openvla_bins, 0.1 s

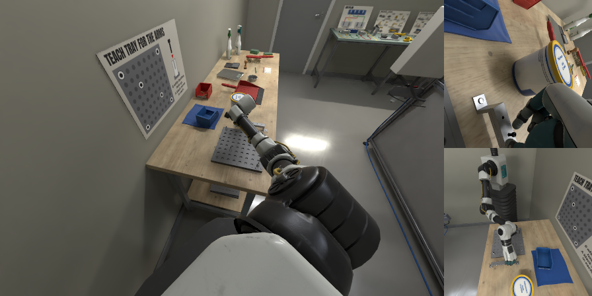R 137 -171 904, 33 53 78, -27 -74 61, 6, tips 15 32 124, 15 62 125, 7 44 74, -10 40 66, -21 39 59. Base. Head -43 50. Camera 1542, 0 -64 -77

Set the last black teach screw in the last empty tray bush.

128 128 128 128 128 128 13 128 129 128 128 126 128 128 128 128 128 128 128 128 128 128 128 128 128 128 128
